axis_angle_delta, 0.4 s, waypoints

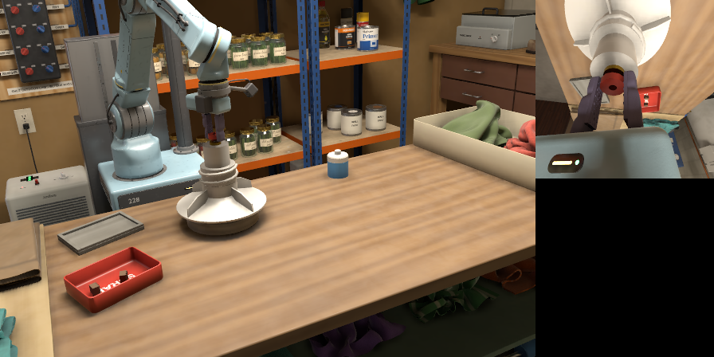R 562 108 210, 0 0 -100, 92 39 0, 26. Base. Camera 1591 -224 521, -86 37 -37, 42 91 -6

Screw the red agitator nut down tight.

position: 0.0 -1.2 0.1; rotation: 0.00 0.00 -1.00 50.1; gripper: 1.5
base: 0.0 0.0 0.0
